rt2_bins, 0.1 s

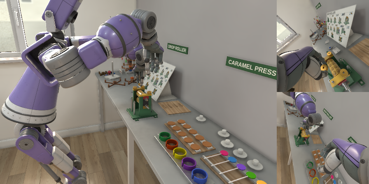R 420 -350 394, 0 0 -100, 77 64 0, 35, tips 15 22 124, 23 71 125, 6 72 125, -10 40 66. L 510 0 221, 0 1 -100, -9 -100 -1, 19, tips 16 -31 124, 24 -65 125, 7 -65 125, -10 -43 56. Base. Camera 92 -1072 592, 33 88 -35, 94 -35 1

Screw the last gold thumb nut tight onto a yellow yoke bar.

0 128 128 128 128 128 128 164 128 128 128 128 128 128 128 128 128 128 128 128 128 128 128 128 128 128 244 128 128 128 128 128 128 128 128 128 128 128 128 127 123 128
